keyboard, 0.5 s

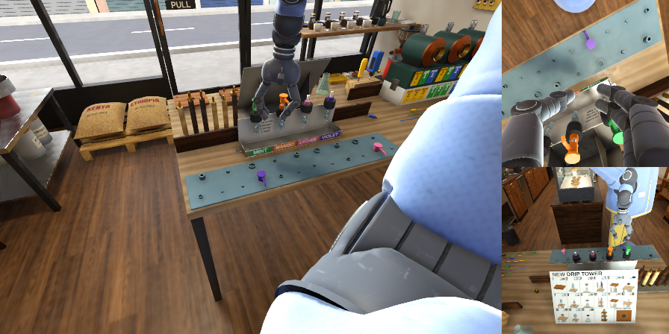R 79 362 681, -7 100 2, -98 -7 18, 37, tips 0 -30 176, 15 29 178, -15 29 178. Base. Camera 1375, 0 66 75, 100 0 0

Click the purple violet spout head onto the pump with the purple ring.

> a32 f85 s85 l1 x1
